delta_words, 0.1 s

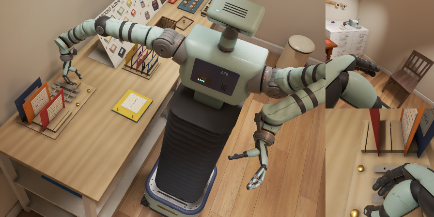R -308 1235 1180, 68 72 -13, -61 46 -64, 27, tips 13 19 104, 20 59 105, 6 59 105. L 329 824 467, -81 44 -38, -46 -9 88, 81, tips 13 10 103, 18 -89 104, 3 -89 105. Base. Camera 1322, 9 76 64, 99 -11 0

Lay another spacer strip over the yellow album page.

R left 23 down 7 away 4 tipnear 2 ccw 10 tipleft 15 open 1t500500500 L right 0 tipaway 0 B500500500
